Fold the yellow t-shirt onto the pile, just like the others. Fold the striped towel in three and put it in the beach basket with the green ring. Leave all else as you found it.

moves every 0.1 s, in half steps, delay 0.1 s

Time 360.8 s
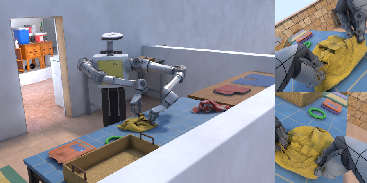C516 R497688738523597494431512429001t516538636i526555636m507556637r489552632e418615747 L521695713476597500584521550000t519448630i523436636m506441635r489446632e581621800

Rt506543478i493477489m498484492 Lt502475486
Rt506543479m498484492 Lt502475486
Rt506541479i491480490 Lt502475486
Rt506541479i492478489 Lt502475486
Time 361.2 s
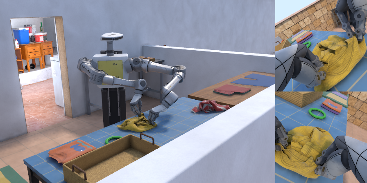C516 R497688738523597494431512429000t517541635i526554636m508556637r489551632e418615747 L521695713476597500584521550000t519448630i523436636m506441635r489446632e581621800

Rt506541479 Lt502475486
Rt506541479 Lt502475486
Rt506541479 Lt502475486
Rt506541479 Lt502475486
Rt506541479 Lt502475486
Rt506541479 Lt502475486
Rt506541479 Lt502475486
Rt506541479 Lt502475486
Rt506541479 Lt502475486
Rt506541479 Lt502475486
Rt506541479 Lt502475486
Rt506541479 Lt502475486
Rt506541479 Lt502475486
Rt506541479 Lt502475486
R496490499500496500500t506541479 L496486499503500497500t502475486
R494478496499488503500t506541479 L495466497508500491500t502475486
R494470494497484503500t506541479 L492452494511500488500t502475486
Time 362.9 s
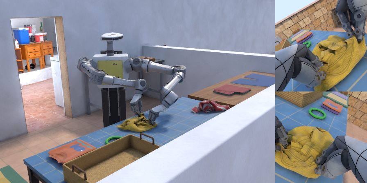C516 R497687738523597494431512428000t517542635i526554636m507556637r489551632e418615746 L521695713476597501584521550000t519448630i523436636m506441635r489446632e581621800

R494468494495484504500t506541479 L492448494513500487500t502475486
R493470492496484506500t506541479 L492448494513500487500t502475486
R493470492496482506500t506541479 L492448494511500488500t502475486
R494468494497482503500t506541479 L492450494511500488500t502475486
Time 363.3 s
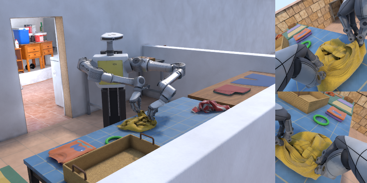C516 R496681736521598494440508420000t517542635i526554636m507555637r489551632e416609745 L520685711485598510585508552000t519448630i523436636m506441635r489446632e580614796

R492468494497482503500t506541479 L491450492513502487500t502475486
R488460489499488503500t506541479e480468492 L486446488511500490500t502475486
R482448483502494499500t506541479e472460490 L480440483506500492500t502475486
R477438480504500494500t506541479e481476494 L477436480504500494500t502475486e481476466
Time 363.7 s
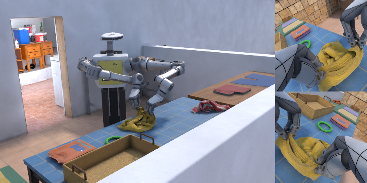C516 R495675734519598494450505413000t517542635i526554636m507555637r489551632e412603743 L519676710493598518586497551000t519448630i523436636m506441635r489446632e578609791

R474434479504500494500t506541479e463472489 L474436479504500494500t502475486
R474434477504500494500t506541479e459462490 L474434479504500494500t502475486
R474436479505500496500t506541479 L474434479505500496500t502475486
R476436478505500496500t506541479 L476434478505500496500t502475486
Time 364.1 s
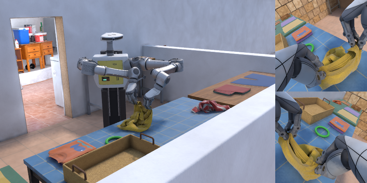C516 R489661729522597498451509413000t517542635i526554636m507555637r489551632e404595741 L514661705497598522585491551000t519448630i523436636m506441635r489446632e574603784

R476434478504500494500t506541479 L476434478504500494500t502475486
R477436480504500494500t506541479 L474436479504500494500t502475486
R475436481505500496500t506541479 L474436479504500494500t502475486
R474436479505500496500t506541479 L475436481504500494500t502475486
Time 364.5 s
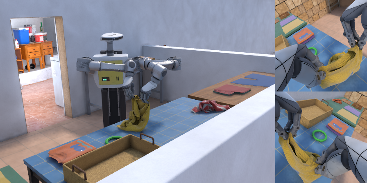C516 R485647724526597501452514414000t517542635i526554636m507555637r489551632e395589740 L510647700501597525585486551000t519448630i523436636m506441635r489446632e568598777

R476436478505500496500t506541479e469468502 L477434480504500494500t502475486
R476436478505500496500t506541479 L474434479t502475486
R476436478504500494500t506541479 L474436479505500496500t502475486
R481450485t506541479 L482452485t502475486e463476470
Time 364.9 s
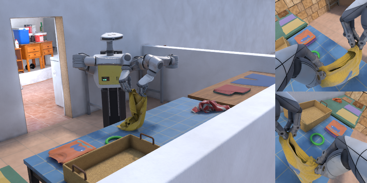C516 R480634719529596505452519414000t517542635i526554636m507555637r489551632e389582740 L505634695504596528584482550000t519448630i523436636m506441635r489446632e561593770

R490476495t506541479 L490476495501500497500t502475486
Rt506541479 Lt502475486
Rt506541479 Lt502475486
Rt506541479 Lt502475486
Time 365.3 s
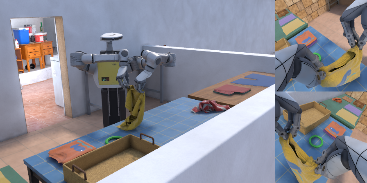C516 R478627717530595506452521415000t517542635i526554636m507555637r489551632e386580741 L503627693505595530584479550000t519448630i523436636m506441635r489446632e557589767

Rt506541479 Lt502475486
Rt506541479 L494498502t502475486
R495498504t506541479 L494498502t502475486
Rt506541479 Lt502475486
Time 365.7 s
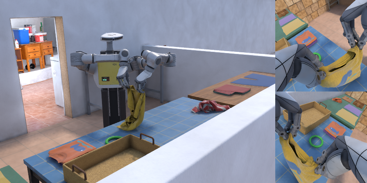C516 R478628717530595506452521415000t517542635i526554636m507555637r489551632e386580741 L503628693505595530584479550000t519448630i523436636m506441635r489446632e557589767

Rt506541479 Lt502475486
Rt506541479 Lt502475486
Rt506541479 Lt502475486
Rt506541479 Lt502475486
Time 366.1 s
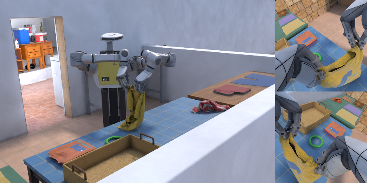C516 R478628717530595506452521415000t517542635i526554636m507555637r489551632e386580741 L503628693505595530584480550000t519448630i523436636m506441635r489446632e557589767

Rt506541479 Lt502475486
R496496501t506541479 L497494503t502475486
R496490501t506541479e500492500 L497488503t502475486e494492494
R497478503t506541479e502480499 L497478503t502475486e494482494
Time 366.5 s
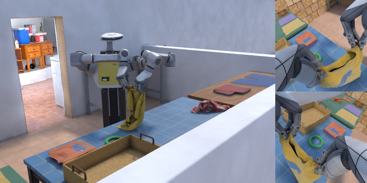C516 R478627717530595506452521415000t517542635i526554636m507555637r489551632e385580741 L503627693505595530584480550000t519448630i523436636m506441635r489446632e557589767

R497466505t506541479e502472499 L497466503t502475486e494472494
R499458503t506541479e502468499 L497458503t502475486e494468494
R499450503t506541479e502462499 L497450503t502475486e491462492
R499452503t506541479e502460499 L499452503t502475486e493460492
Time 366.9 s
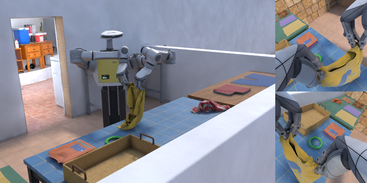C516 R478621717530595506452521415000t517542635i526554636m507555637r489551632e385573741 L502621693505595530584480550000t519448630i523436636m506441635r489446632e557583767

R497454503t506541479e502460499 L499454503t502475486e494460494
R497456503t506541479e502462499 L497456503t502475486e494462494
R497460503t506541479e502464499 L497458503t502475486e494464494
R498458501t506541479e502464499 L497458503t502475486e494464494
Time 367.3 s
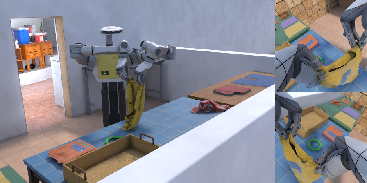C516 R478611717530595506452521415000t517542635i526554636m507555637r489551632e385564741 L503611693505595530584480550000t519448630i523436636m506441635r489446632e556574767

R498460501t506541479e502466499 L499460503t502475486e494464494
R497460503t506541479e502466499 L499460503t502475486e494466494
R497464503t506541479e501470497 L497464503t502475486e494468494
R497460503t506541479e502466499 L497460503t502475486e494466494
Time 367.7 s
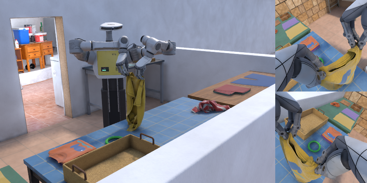C516 R478603717530595506452521415000t517542635i526554636m507555637r489551632e385556741 L503603693505595530584480550000t519448630i523436636m506441635r489446632e556566767

R497462503t506541479e502468499 L497462503t502475486e494466494
R497462503t506541479e502468499 L497462503t502475486e494468494
R499462503t506541479e504468499 L497462503t502475486e494468494
R499462503t506541479e504468499 L497462503t502475486e494468494
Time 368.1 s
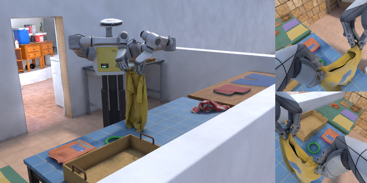C516 R478595717530595506452521415000t517542635i526554636m507555637r489551632e385548741 L503595693505595530584480550000t519448630i523436636m506441635r489446632e556558767

R497464503t506541479e501470497 L497462503t502475486e494468494
R497462503t506541479e501466497 L497460503t502475486e494466494
R497456503t506541479e502462499 L497456503t502475486e494462494
R497458503t506541479e502464499 L497458503t502475486e494462494
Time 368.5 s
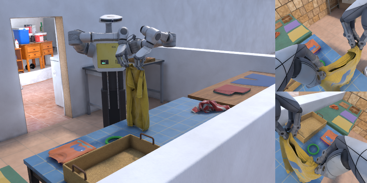C516 R478587717530595506452521415000t517542635i526554636m507555637r489551632e385540741 L502587693505595530584480550000t519448630i523436636m506441635r489446632e556550767

R497460503t506541479e502466499 L499460503t502475486e494464494
R497462503t506541479e502466499 L499462503t502475486e494466494
R497462503t506541479e502466499 L497462503t502475486e494466494
R497462503t506541479e502468499 L497462503t502475486e494468494
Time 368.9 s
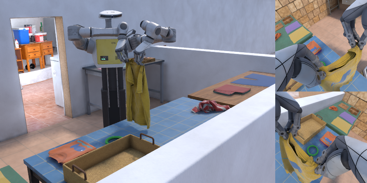C516 R478579717530595506452521415000t517542635i526554636m507556637r489551632e385531741 L503579693505595530584480550000t519448630i523436636m506441635r489446632e556542767

R497468503t506541479e503472497 L497468503t502475486e494470494
R497478503t506541479e503480497 L497478503t502475486e496476493
Rt506541479e503492497 Lt502475486
Rt506541479 L497496503t502475486
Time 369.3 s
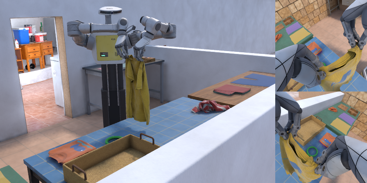C516 R478573717530595506452520415000t517542635i526554636m507555637r489551632e385525741 L503573693505595530584479550000t519448630i523436636m506441635r489446632e557535767

Rt506541479 Lt502475486
Rt506541479 Lt502475486
Rt506541479 Lt502475486
Rt506541479 Lt502475486
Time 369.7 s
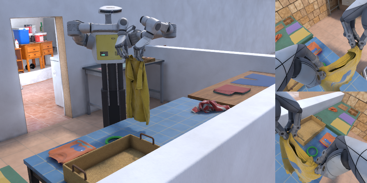C516 R478573717530595506452521415000t517542635i526554636m507555637r489551632e385525741 L503573693505595530584479550000t519448630i523436636m506441635r489446632e557534767

Rt506541479 Lt502475486
Rt506541479 Lt502475486
Rt506541479 Lt502475486
Rt506541479 Lt502475486
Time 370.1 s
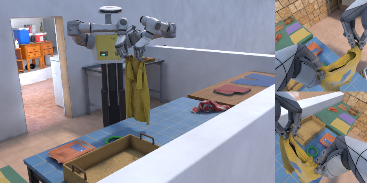C516 R478573717530595506452521415000t517542635i526554636m507555637r489551632e385524741 L502573693505595530584480550000t519448630i523436636m506441635r489446632e557534767

Rt506541479 Lt502475486
Rt506541479 Lt502475486
Rt506541479 Lt502475486
Rt506541479 Lt502475486
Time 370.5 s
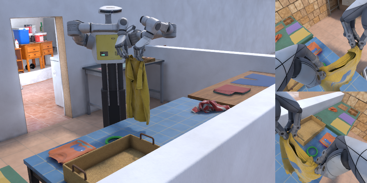C516 R478573717530595506452521415000t517542635i526554636m507556637r489551632e385524741 L502573693505595530584480550000t519448630i523436636m506441635r489446632e557534767

Rt506541479 Lt502475486
Rt506541479 Lt502475486
Rt506541479 Lt502475486
Rt506541479 Lt502475486
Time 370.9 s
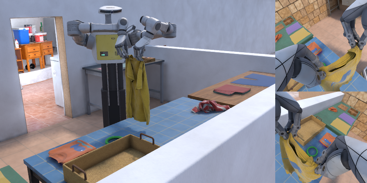C516 R478573717530595506452521415000t517542635i526554636m507555637r489551632e385524741 L502573693505595530584480550000t519448630i523436636m506441635r489446632e557534767

Rt506541479 Lt502475486
Rt506541479 Lt502475486
R494498496t506541479 L494498496498500501500t502475486
R489500478497500503500t506541479 L489500478497500503500t502475486
R484504463494500506500t506541479 L482502464494500506500t502475486
R479504456492500507500t506541479 L480504458494500506500t502475486
R480504458494500506500t506541479 L483506459493500504500t502475486
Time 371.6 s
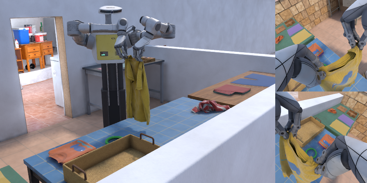C516 R476573712528596504452518414000t517542635i526554636m507556637r489551632e385525740 L501573688503596528585483551000t519448630i523436636m506441635r489446632e554535764

R481502460493500504500t506541479 L483504461491500505500t502475486
R481502462491500505500t506541479 L482502464491500505500t502475486
R481502462492500507500t506541479 L482502464492500507500t502475486
R481504462492500507500t506541479 L481502462492500507500t502475486
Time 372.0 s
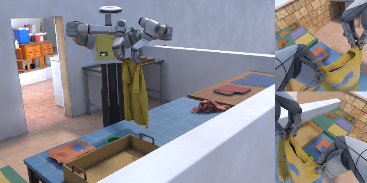C516 R472575702524597499451511413000t517542635i526554636m507556637r489551632e384526740 L497575678499597523585489551000t519448630i523436636m506441635r489446632e548538759

R483504459491500505500t506541479 L483504459494500506500t502475486
R488510470495500504500t506541479e506502500 L486510471495500504500t502475486
R500520494t506541479e510510499 L499520496496500501500t502475486
R509528516498500501500t506541479e516518497 L510528518t502475486
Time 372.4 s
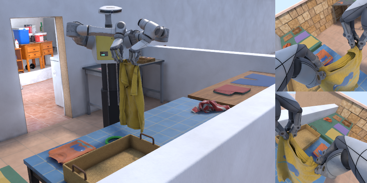C516 R469577694519598495451505413000t517542635i526554636m507556637r489551632e384526740 L494576670494598519586495551000t519448630i523436636m506441635r489446632e541540755

R516532524t506541479 L516532524t502475486
R516532524t506541479 L518532522t502475486e515514508
R512532519t506541479 L512532519t502475486
R513534521t506541479 L514532523t502475486
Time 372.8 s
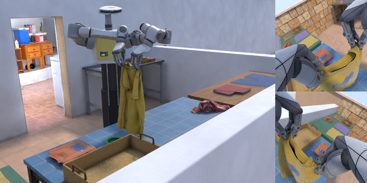C516 R473583697519598494451504413000t517542635i526554636m507556637r489551632e387530739 L497584673494598518586496551000t519448630i523436636m506441635r489446632e547544758

R522532529t506541479 L522530529t502475486
R529530537t506541479 L531530536t502475486
R534530541t506541479 L534528539t502475486
R534530539t506541479 L534528541t502475486
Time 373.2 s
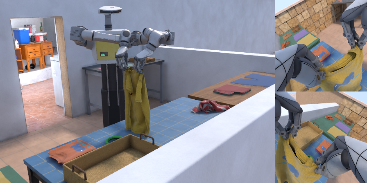C516 R477591702519598494451504413000t517542635i526554636m507556637r489551632e392534739 L502591678494598518586496551000t519448630i523436636m506441635r489446632e555547763

R531530538t506541479 L531530538t502475486
R529530537t506541479 L529530537t502475486
R528530535t506541479e538518507 L529530537t502475486
R529530537t506541479e539514509 L529530537t502475486
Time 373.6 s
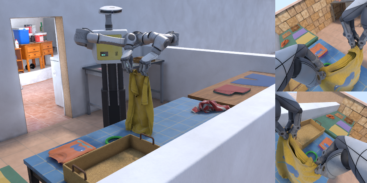C516 R485598710519598494451504413000t517542635i526554636m507556637r489551632e399538740 L510598686494598518586496551000t519448630i523436636m506441635r489446632e563550771

R531530538t506541479 L531530538t502475486
R531530538t506541479 L531530538t502475486
R529532537t506541479 L529532537t502475486
R528534535t506541479 L526534536t502475486e518508524
